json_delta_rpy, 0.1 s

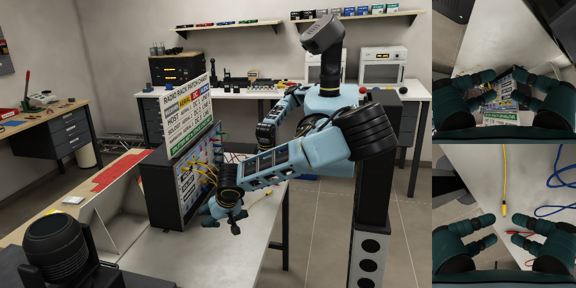R 301 -186 897, 0 0 -100, 92 -40 0, 21, tips 19 -19 109, 19 18 109, -19 18 109, -19 -18 109. L 311 358 1048, 34 -42 -84, 79 61 1, 21, tips 19 18 109, 19 -19 109, -19 -19 109, -19 19 109. Base. Camera 5 1074 1607, 36 -85 -38, -93 -35 -8

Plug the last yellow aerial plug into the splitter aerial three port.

{"right": {"grip": 0.18}, "left": {"grip": 0.18}, "base": {"forward": -4.1, "left": -7.1, "turn_left": 0.0}}
